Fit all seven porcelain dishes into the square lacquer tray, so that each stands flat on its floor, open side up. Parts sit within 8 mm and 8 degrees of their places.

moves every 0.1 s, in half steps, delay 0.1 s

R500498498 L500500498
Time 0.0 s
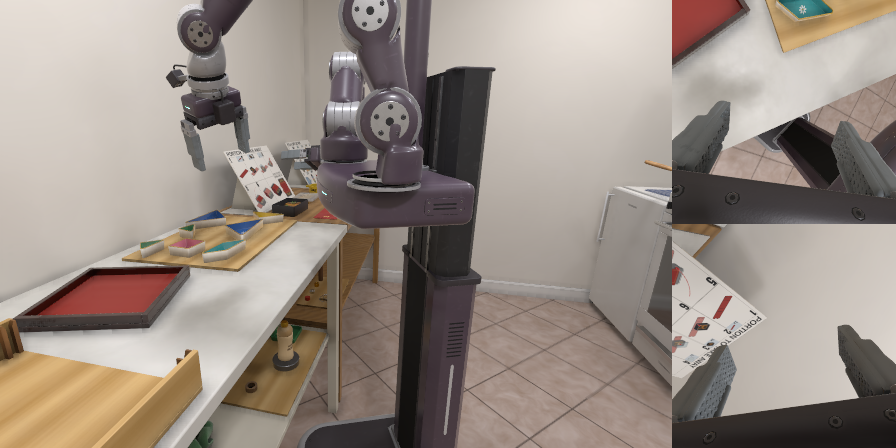C516 R457532573406508532468457416094e513459561 L442517434496592539566473570094e499421409

B500500498
B499500493
B499500487
B498499480
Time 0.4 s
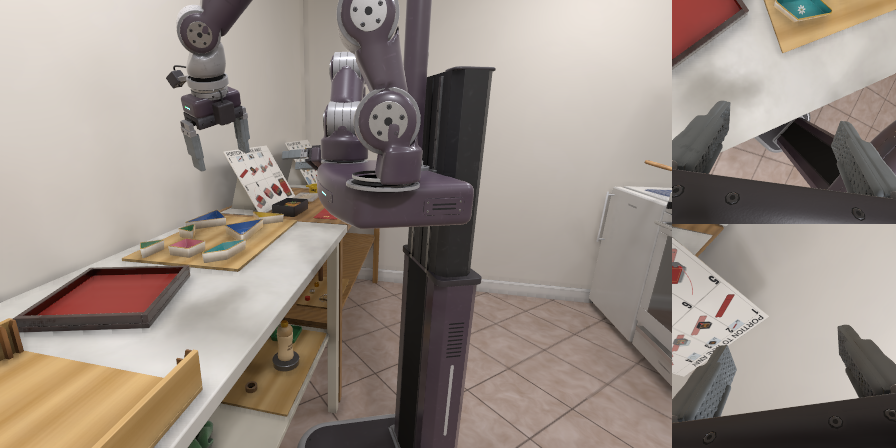C516 R459531575406508534466457417094e515459561 L442517436497592539568473569094e498421410

B497499473
B496499466
L502498498 B496499459
B496499453
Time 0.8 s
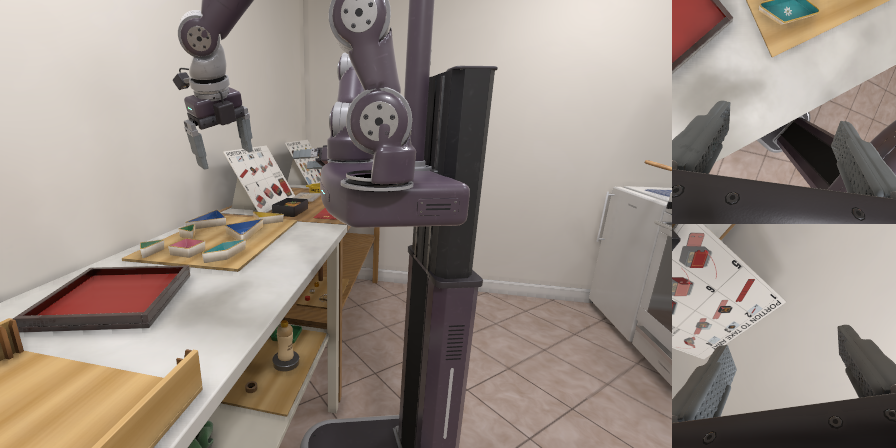C516 R469532580409508541460456420094e523459562 L442517443500592539573473563094e496421412

B495499447
B494499442
B494498437
B493498432
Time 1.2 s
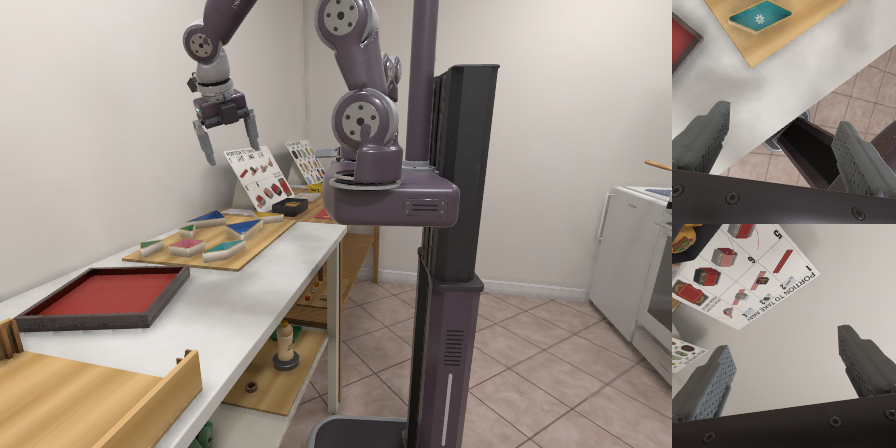C516 R495531590418508557446457428094e546459562 L443517460507592538583473549094e491421421

B493498428
B492499424
B492499420
B492498417
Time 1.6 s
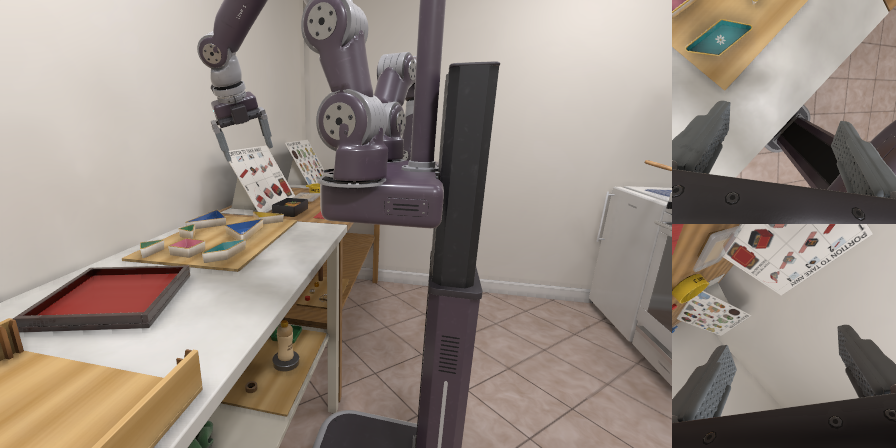C516 R523532595430508571433456440094e564459559 L447517477514592536591473533094e487421428

B492498415
B491498414
B491498412
B491498412
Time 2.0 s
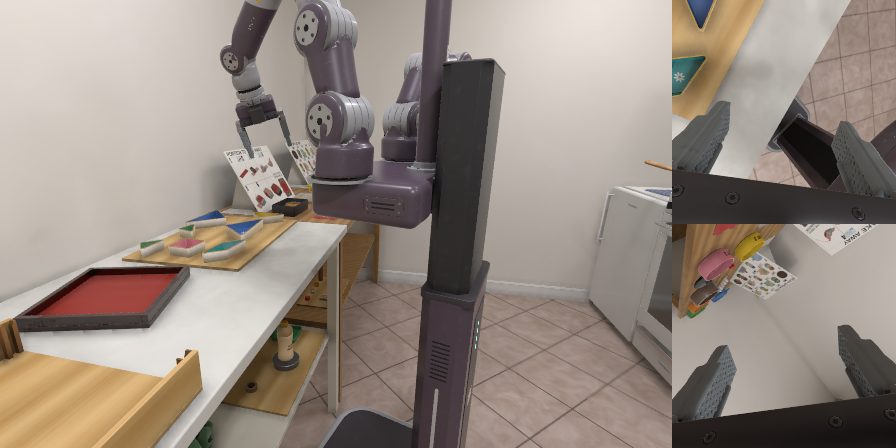C516 R560532593450508586420456458094e591459548 L458517497523592532596473509094e485421440

B491498411
B491498412
B492498413
B492499414
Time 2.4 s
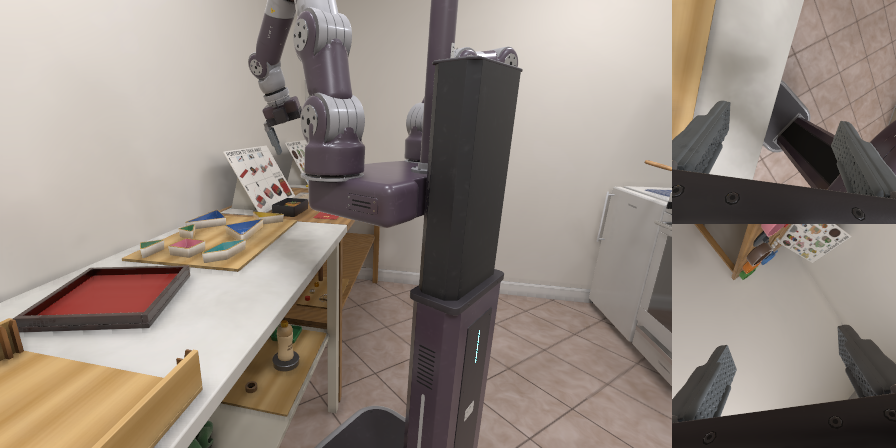C516 R601531580476508597412456482094e621459526 L476517517531592524595473482094e486421456

B492499416
B492498419
B492498423
B492498426
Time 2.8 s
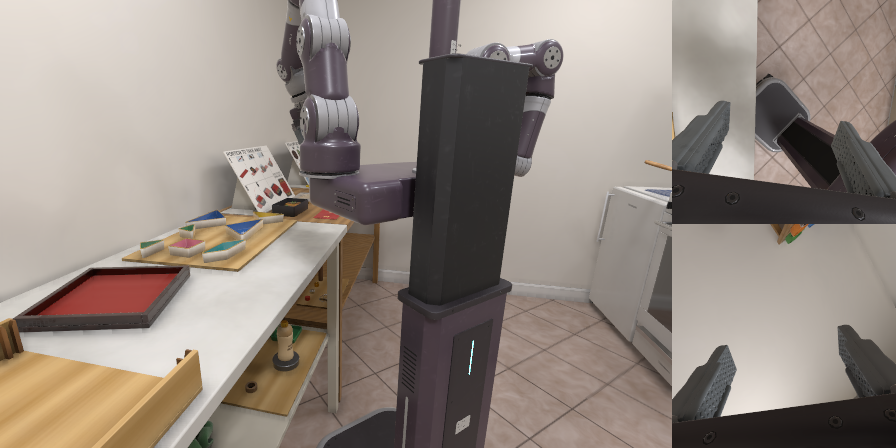C516 R627531563497508600410457501094e634459509 L492517528535592517589473462094e488421465

B493498430
B494499434
B494499439
B494499445
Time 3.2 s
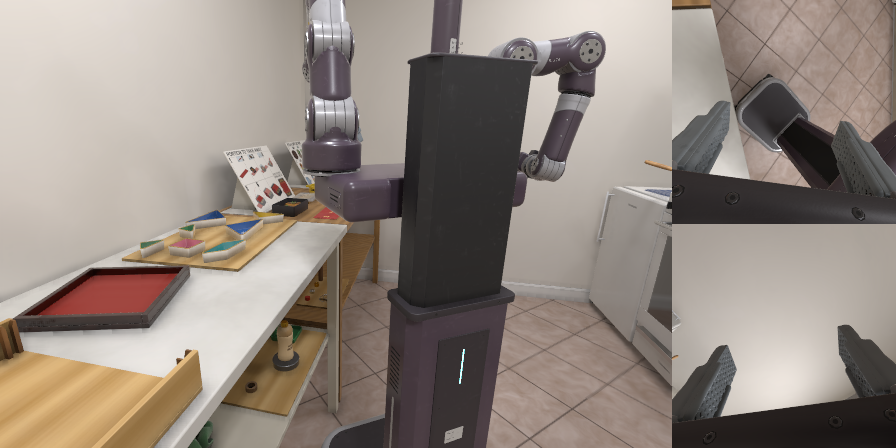C516 R649532542517508598412456519094e645459487 L509517535538592510579473445094e493421474

B495499451
B496499457
B496499463
B497499470
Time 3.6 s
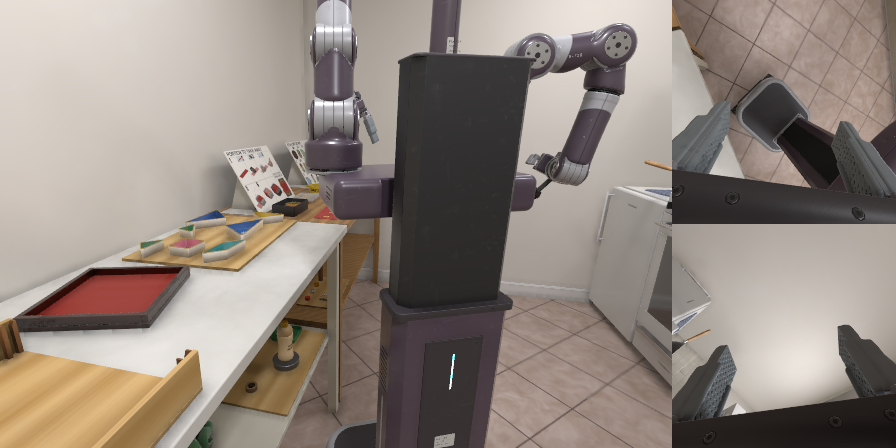C516 R661531525530508595415456531094e650459470 L522517537539592504571473435094e498421479

B498499477
B499499483
B499500490
hold
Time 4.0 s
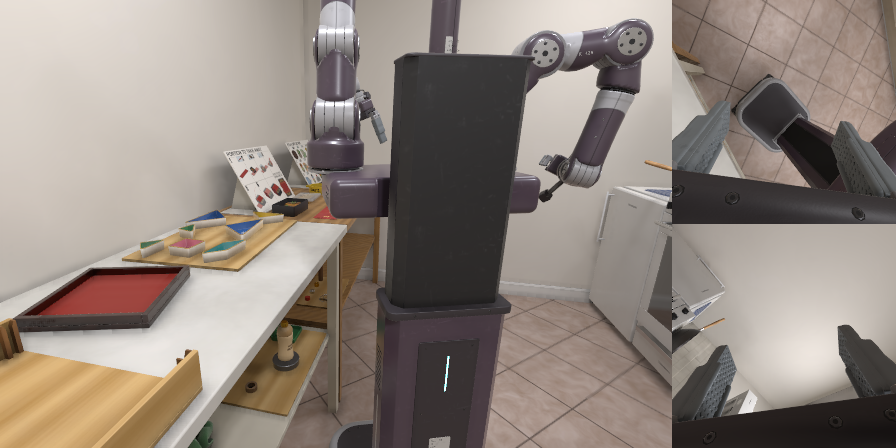C516 R666531517536508593418456536094e651459462 L528517538539592502567473431094e501421482

hold
hold
hold
hold
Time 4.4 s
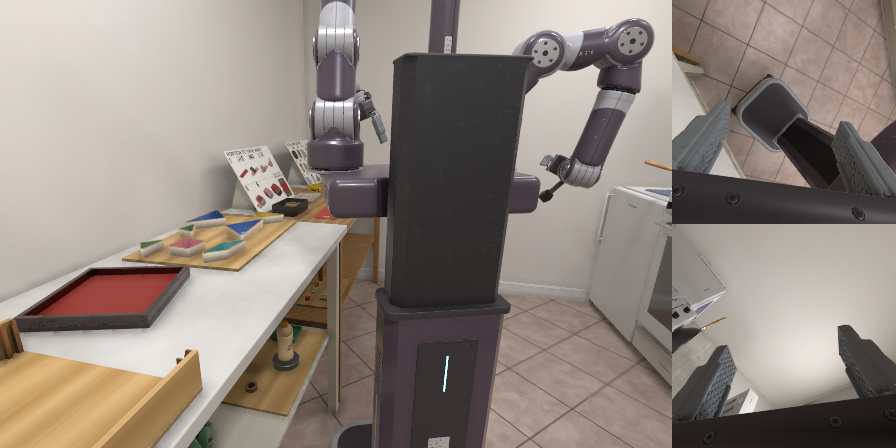C516 R666531517537508593418457536094e651459461 L528517538539592502567473431094e501421482

L494500499500496500489
L488500500500490500478
L476500499502480498500
L464500499504472499489
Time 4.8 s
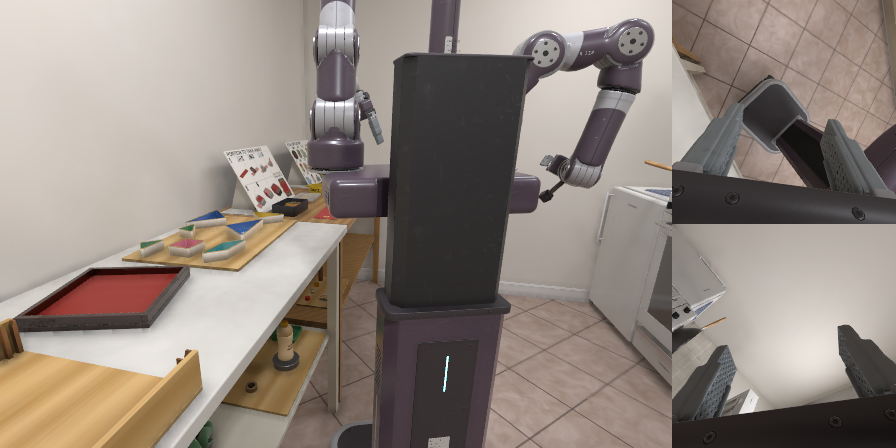C516 R666532517536508593418456536094e651459461 L526517538539592504570473434072e500421482

L444502499504464499500
L424504498506462499489
L406504496508462499500
L392506494510462501489
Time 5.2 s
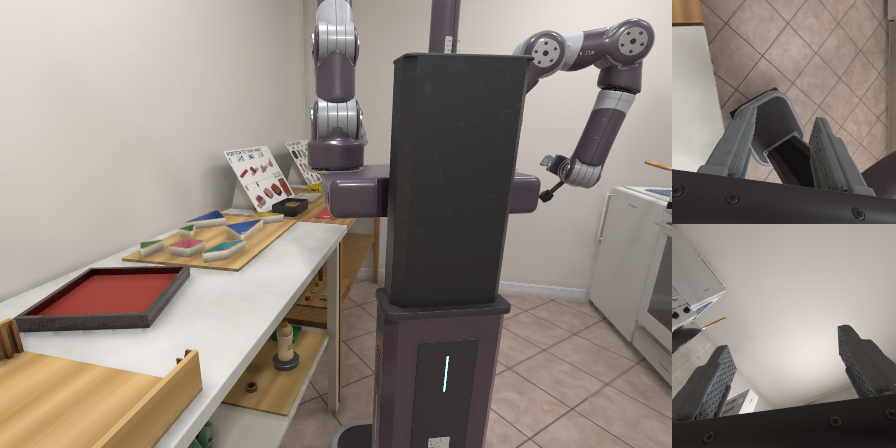C516 R666531517536508593418456536094e651459461 L514517538538591518584474452050e498420476

L384508491510462501500
L380508489510464501489
L379508487510468503500
L379508485509470505496
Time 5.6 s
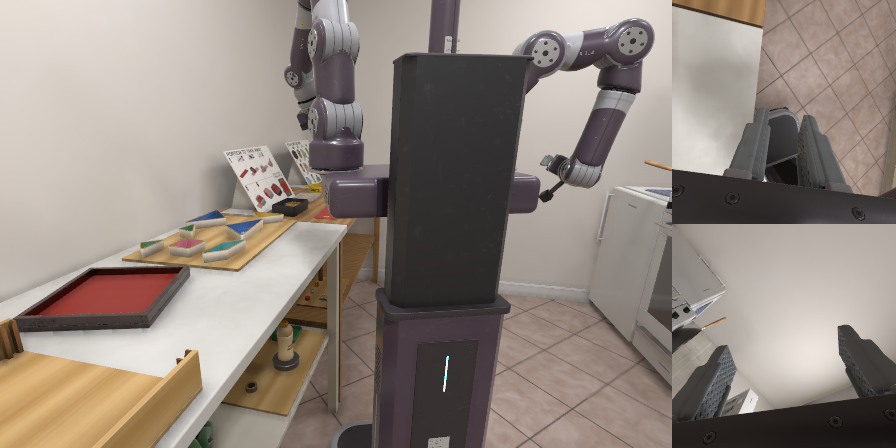C516 R666531517536508593418456536094e651459461 L490519536532589534593476474028e494420472

L379506485509472505500
L379506481509474505500
L380508479509474505500
L380508477509474505500
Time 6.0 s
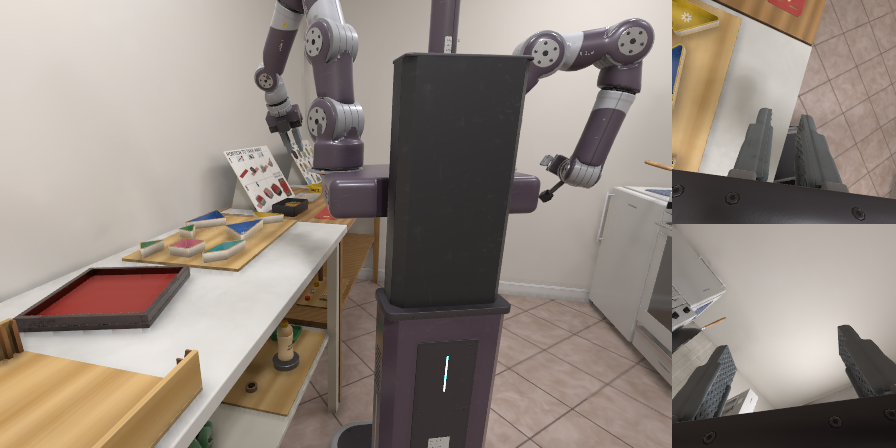C516 R666531517536508593418456536094e651459461 L466520532523586545597479491024e487420472

L380506475509476505500
L381506471507478505500
L381508469507478505500
L383508467509478507500
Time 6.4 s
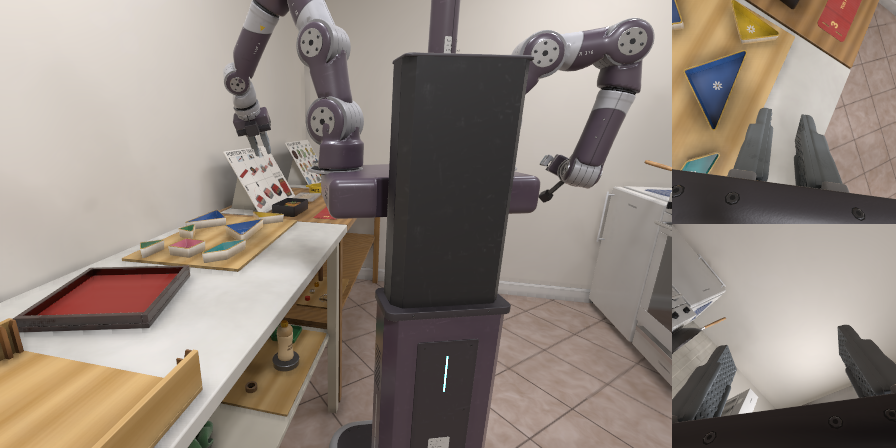C516 R666531517536508593418457536094e651459461 L438521526512583555598481508024e474424472

L384506463509480507500
L384506461507480507500
L384506459507480507500
L385506455507480507500
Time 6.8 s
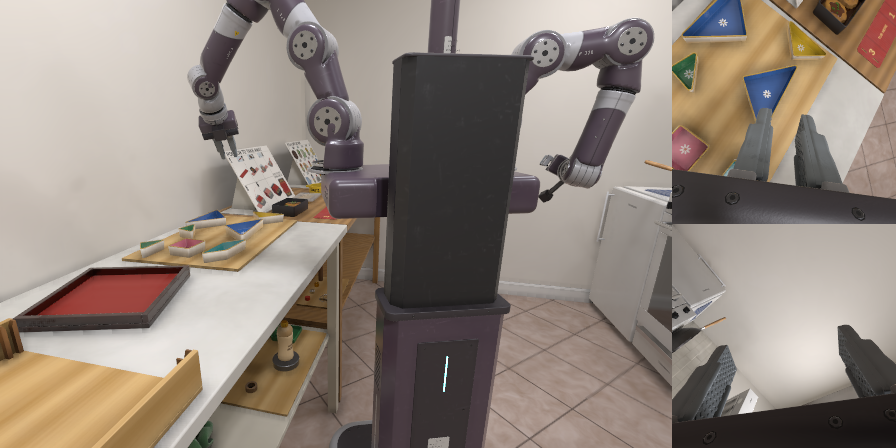C516 R666531517536508593418457536094e651459461 L417523519502580560597484519024e465427470

L387506454507480507500
L389506452507482507500
L390506448509482509500
L390506446509482509500
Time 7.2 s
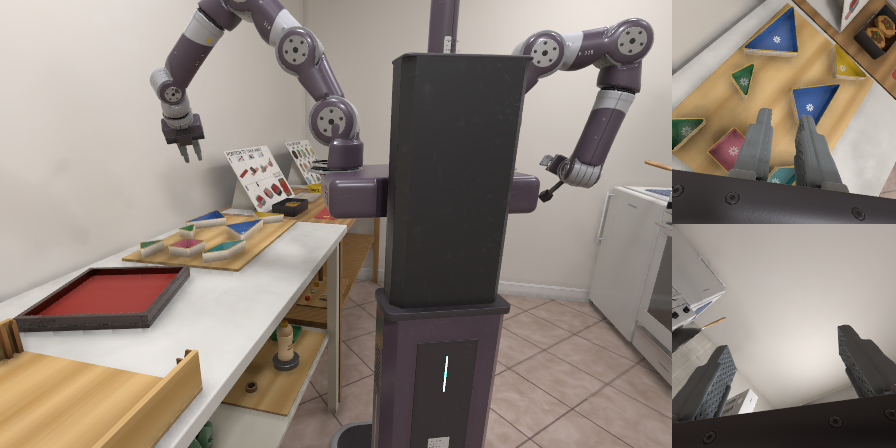C516 R666531517536508593418457536094e651459461 L394524509491576564594486530024e453434466

L392506442507482509500
L394506442507482509500
L402504443507484509500
L416504449505486509500
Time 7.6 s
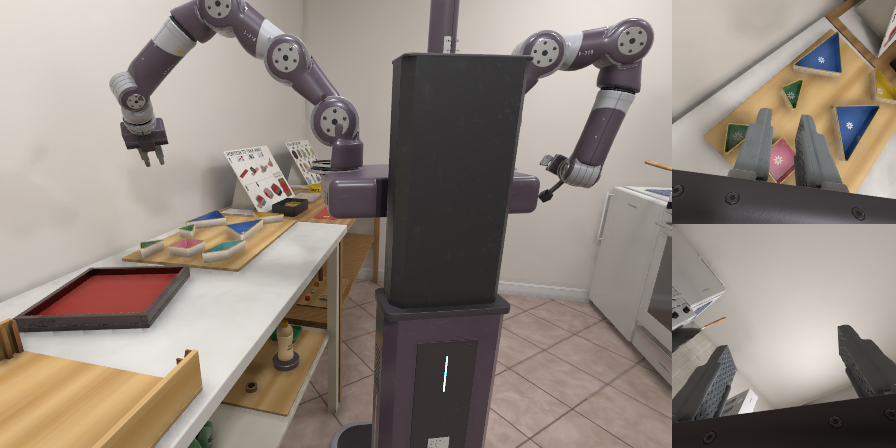C516 R666531517536508593417457536094e651459461 L370525495478571567590489542024e440445458

L438502462503488506500
L463502477503492504500
L483498490
L494498497
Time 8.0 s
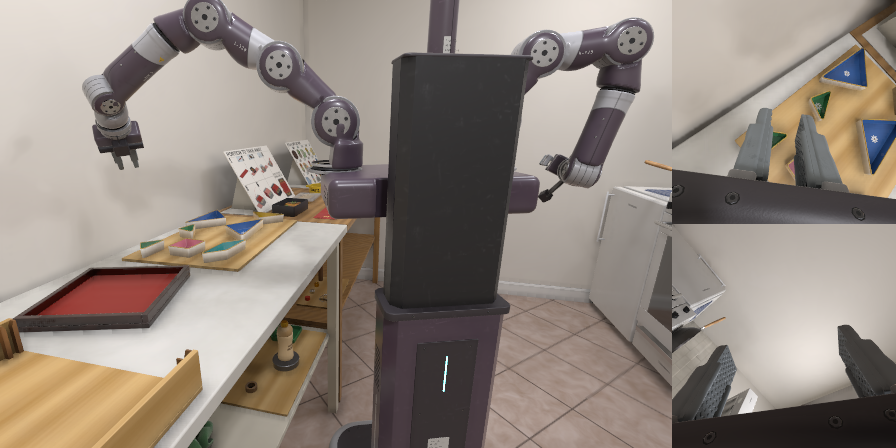C516 R666531517536508593417457536094e651459461 L361526489473569567588490546024e436450455

hold
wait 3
L501498504
hold
hold
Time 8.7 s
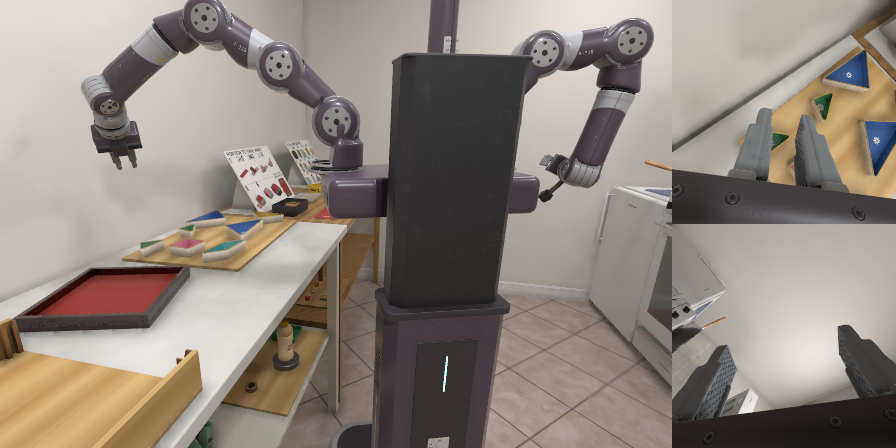C516 R666531517537508593418457536094e651459461 L361526489472569567588490547024e436450454

hold
R502502502 L502500502
R502512502e500512500 L502510502e502510500
R500524500e500524500 L502522500e502524500
R500536500e498536500 L502536500e502538500
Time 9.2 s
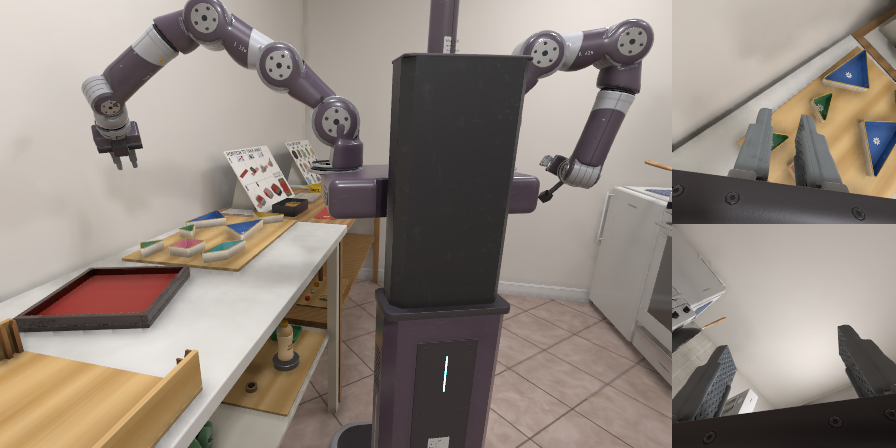C516 R666532517536508593417457536094e652460461 L361527490472569567588491547024e436451455

R502546500e500546500 L500546502e500544500
R502554502e506556501 L500554502e496548500
R500550502e506550499 L502548502e498544500
R500544502e502544500 L502542500e500542500
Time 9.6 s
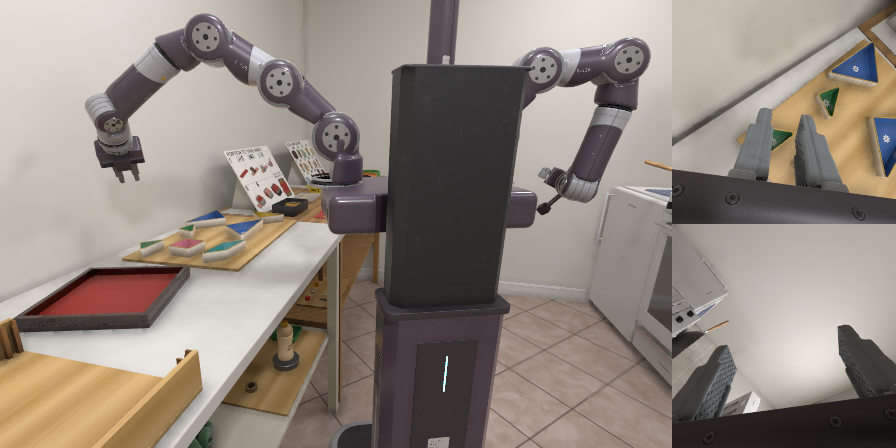C516 R666543517536508593417457536094e652472461 L361538490472569567588490547024e435462455

R502542500e498542500 L502540500e502542500
R502544500e498542500 L502542500e502544500
R500546502e500546500 L502544502e500546500
R500546502e500546500 L500544502e500544500
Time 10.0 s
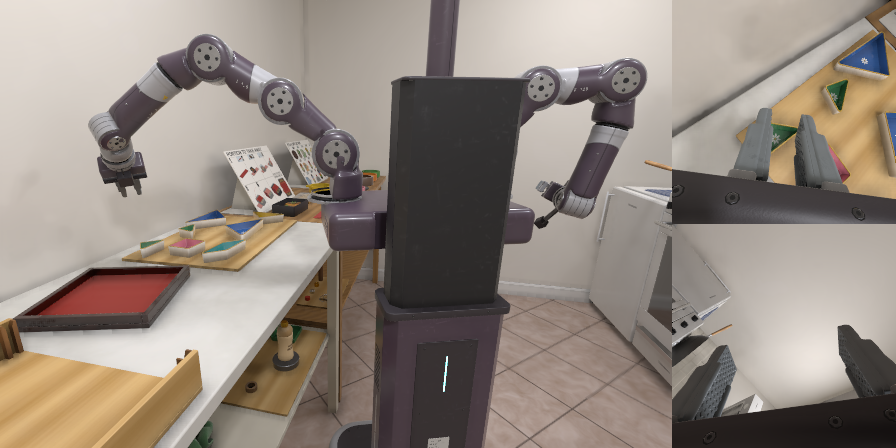C516 R666552517537508593418457536094e652481461 L361547489472569567588490547024e435471455

R502544502e500544500 L500542502e500542500
R502542500e500540500 L500540500e500540500
R502540500e500538500 L502538500e502540500
R500540500e500540500 L502540500e502542500
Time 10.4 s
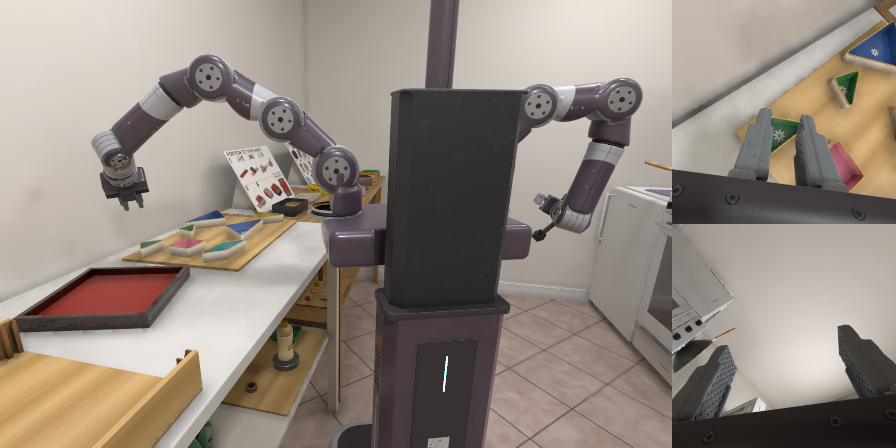C516 R666560517536508593418457536094e652488461 L361555490472569567588490547024e435478455

R500542502e498542500 L502540502e502542500
R502540502e498540502 L500540502e502542500
R502534502e496534501 L500534502e504538500
R500524500e494522501 L502522500e504530500
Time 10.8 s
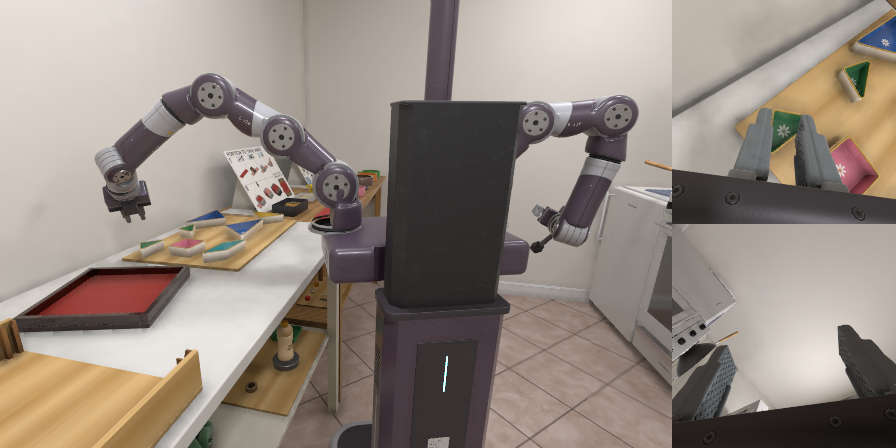C516 R666569517537508593418457536094e652496461 L361563490472569567588490547024e435487455

L502508500
R502502500
hold
hold
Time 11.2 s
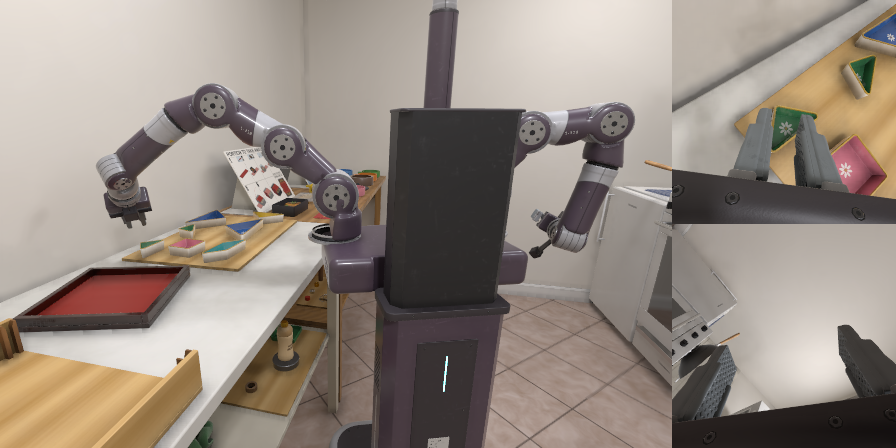C516 R666572517537508593418457536094e651499461 L361566489472569567588491547024e436491455

hold
L500510504
L497522506
L495544511498498500500
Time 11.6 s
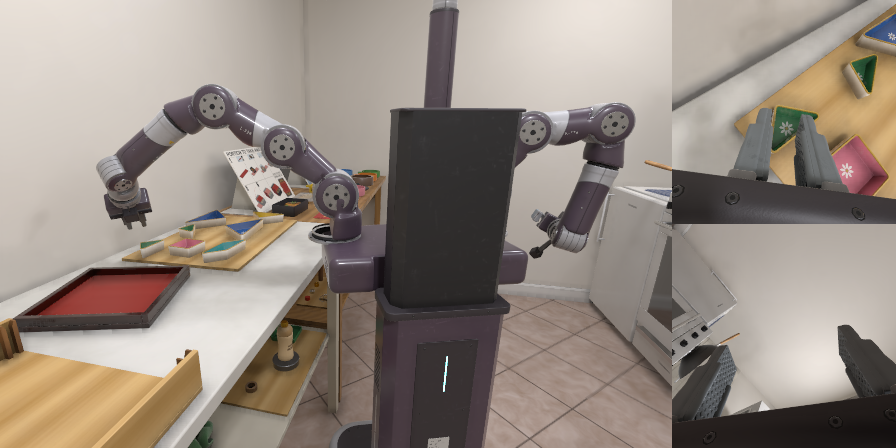C516 R666572517537508593418457536094e651499461 L361568490472569567588490547024e436491455

L494562515
L489568525500498500500
L484560530500498502500
L484544528
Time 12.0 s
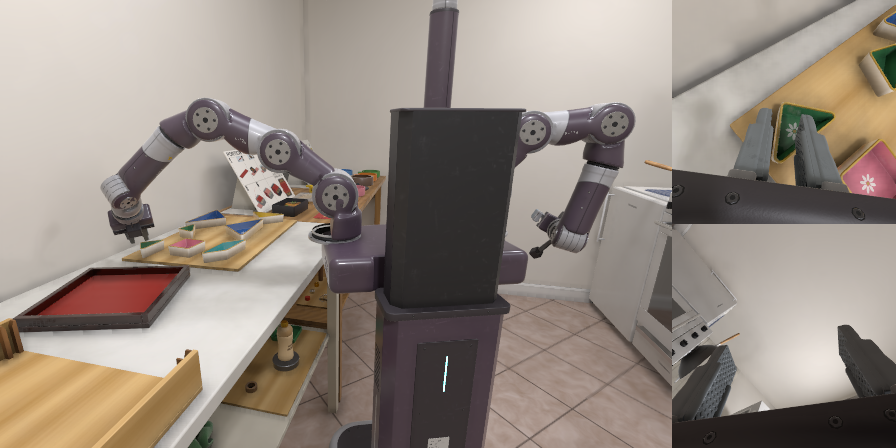C516 R666572517536508593418457536094e651499461 L359580494472569566587490548024e431498456

L489524521
L495508511
hold
hold
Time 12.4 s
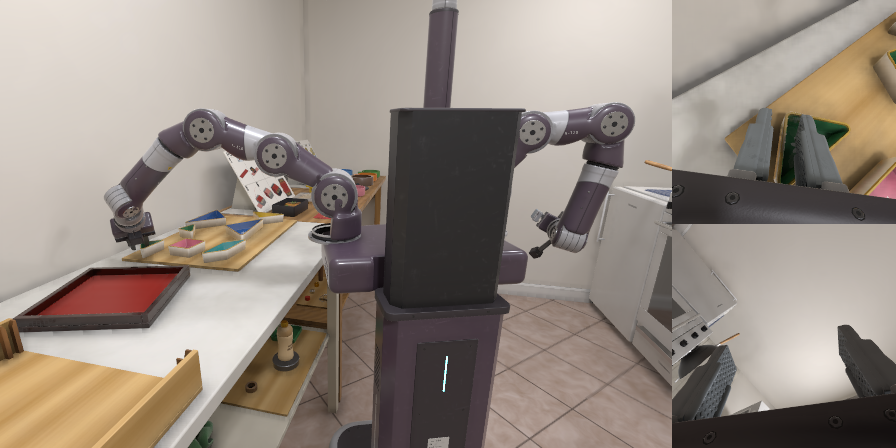C516 R666572517536508593418457536094e651499461 L356585497471569566587491548024e428503459

L502500500500500500476
hold
hold
hold
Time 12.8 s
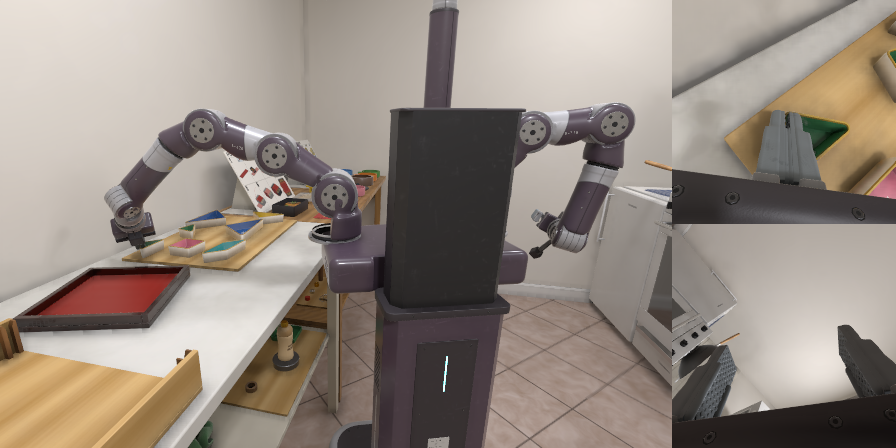C516 R666572517537508593418457536094e651499461 L357585497471569566587491548002e428503459

L500496500
L500486500
L502470500
L502446500
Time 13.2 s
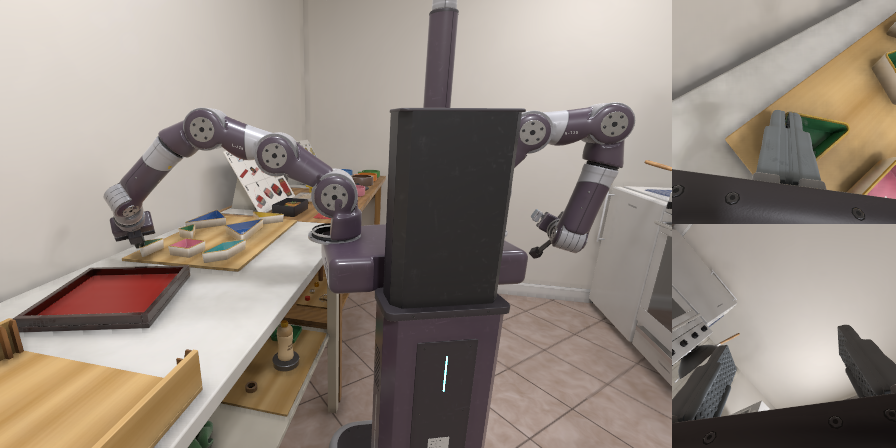C516 R666572517537508593418457536094e651499461 L356583497471569566587491548002e429502459

L504424499500496500500
L509426489498484500500
L517442478498472498500
L524468473497466496500
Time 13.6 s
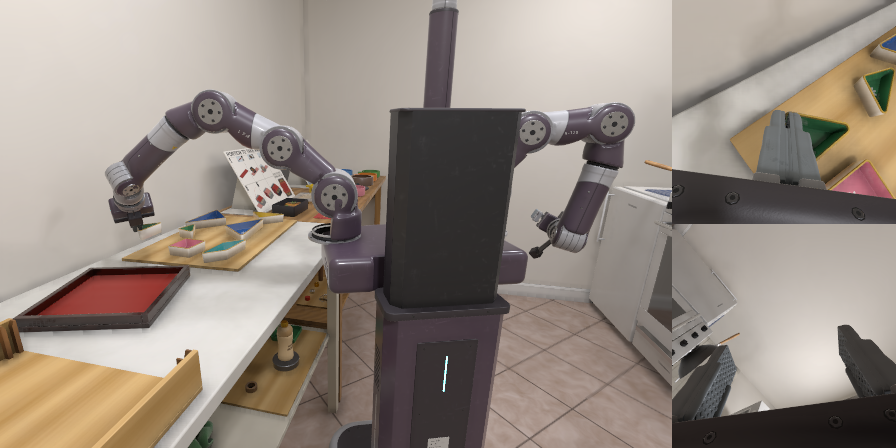C516 R666572517537508593418457536094e651499461 L358570495466570563583491555002e434493459

L524488469493464495500
L524500469491464493500
L524502469491462491500
L524502469493462489500
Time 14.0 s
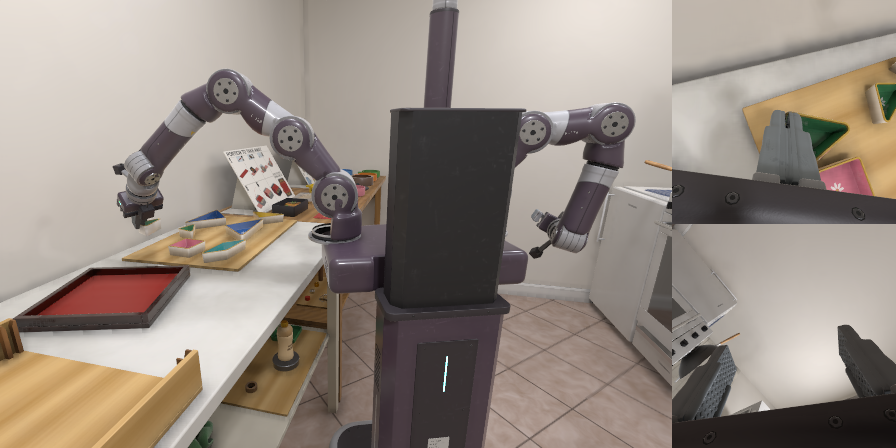C516 R666572517537508593418457536094e651499461 L362567489454573550566491575002e443483459

L522500469491462489500
L522500469491464489500
L524500469493462489500
L524500467495462489500
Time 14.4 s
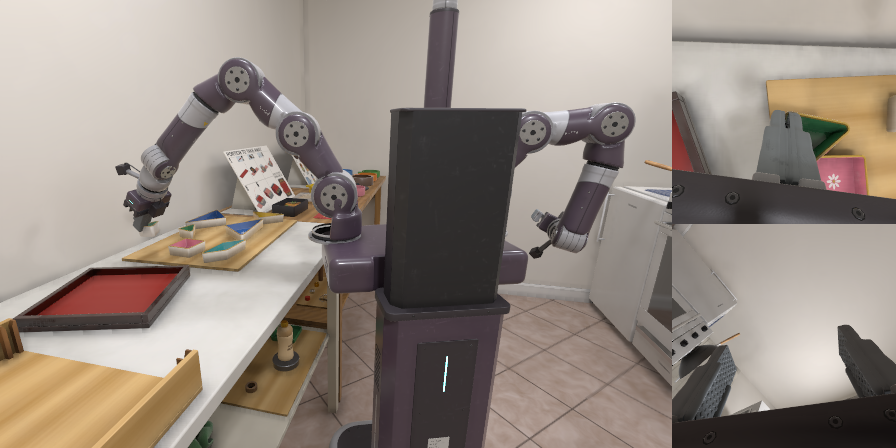C516 R666572517537508593418457536094e651499461 L367567481448580531540491591002e450476461

L524502467497462492500
L525502465499462494500
L524504467498462498500
L522504470498466500500
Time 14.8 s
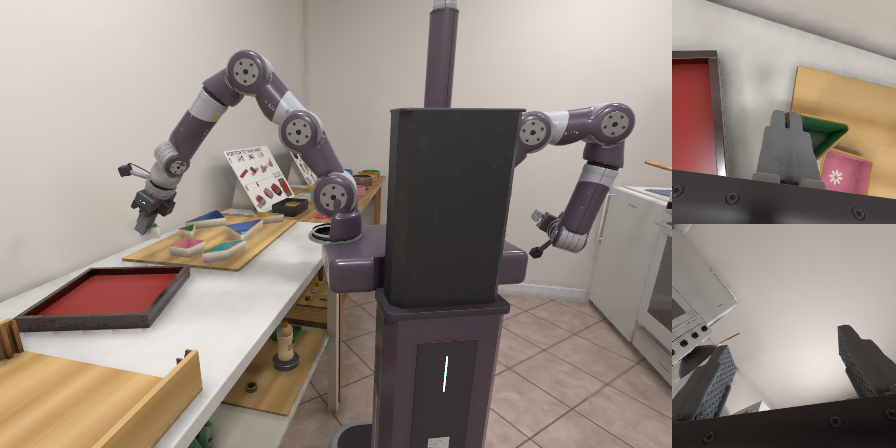C516 R666572517537508593418457536094e651499461 L372567475445582518517490598002e454473462

L521506474498470500500
L519506478500474500500
L512504483500480502500
L510504487500484504500
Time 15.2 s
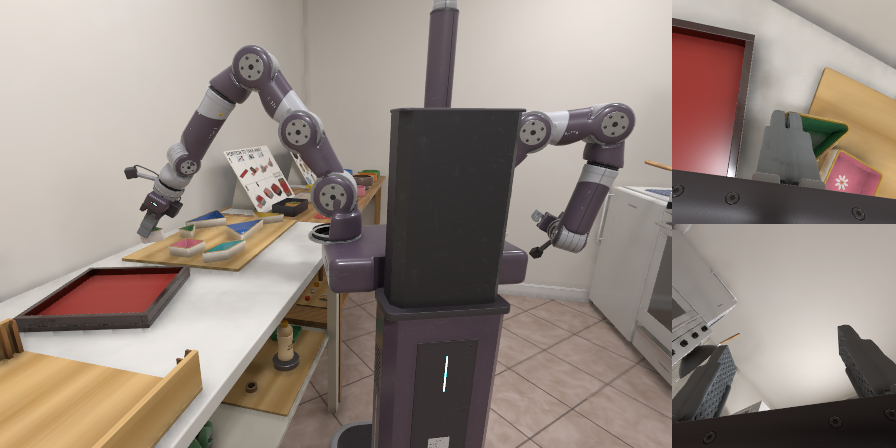C516 R666572517537508593418457536094e651499461 L376568470442581506497490599002e456471463

L510502487498484502500
L512502487498486502500
L512502487498486502500
L512502485500482504500
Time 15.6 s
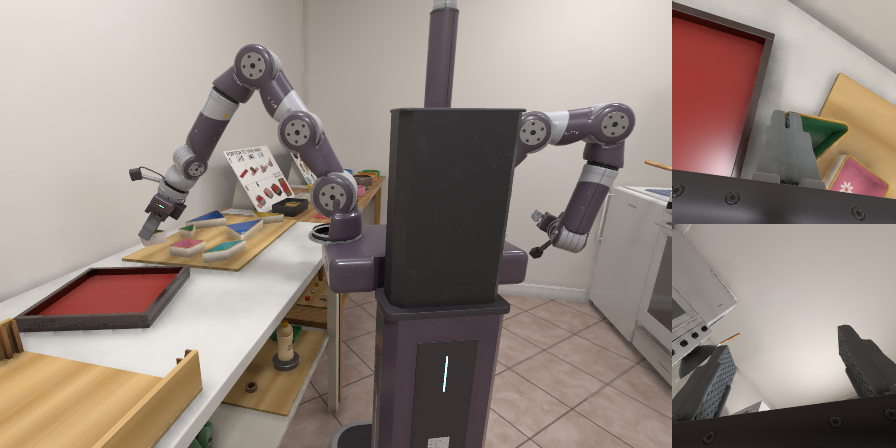C516 R666572517537508593418457536094e651499461 L378569467440580499486491599002e457470463

L519504478499472508500
L524506471497466510500
L528508469495462509500
L528508469495462509500
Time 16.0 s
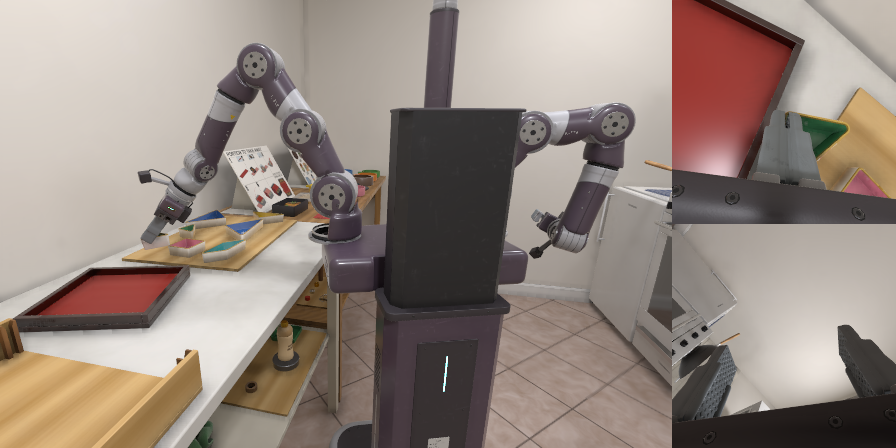C516 R666572517537508593418457536094e651499461 L381570462437577486467490594002e459470464

L526508469493462509500
L526506469493462509500
L528506467493462507500
L528506469495462505500
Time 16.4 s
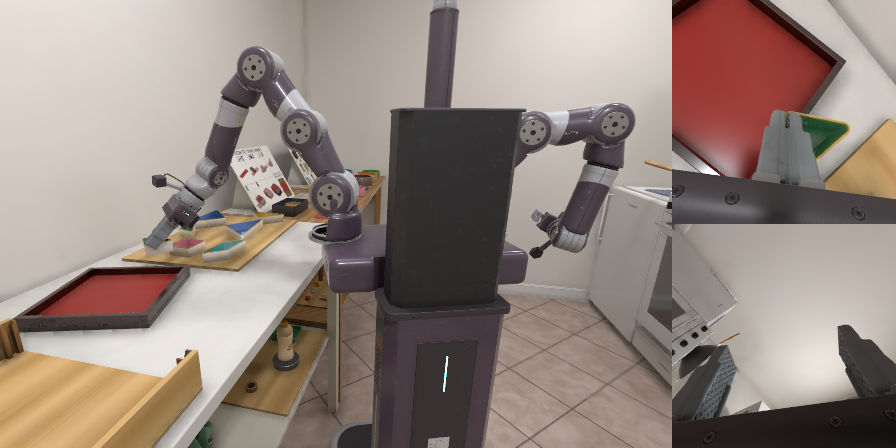C516 R666572517537508593418457536094e651499461 L388571454439571464441491580002e458471468

L526508473496466503500
L519506478498472502500
L512504483498480500500
L507502491500488500500
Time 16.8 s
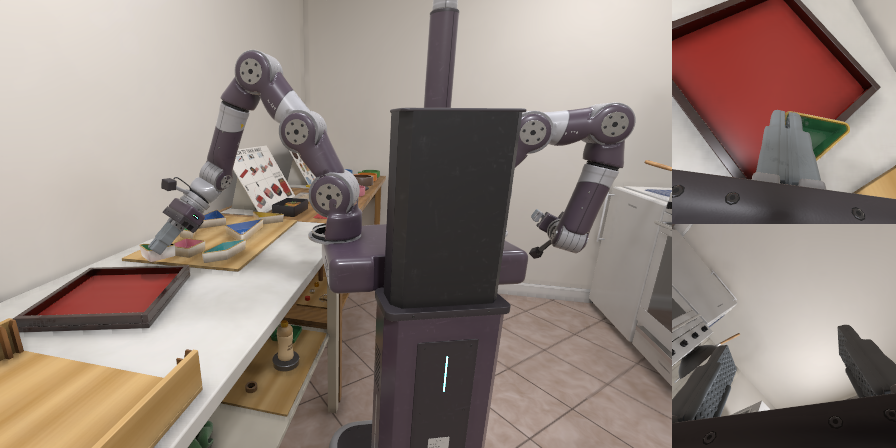C516 R666572517537508593418457536094e651499461 L391572450446569452427491568002e456472470

hold
hold
hold
L502508498
L504518497
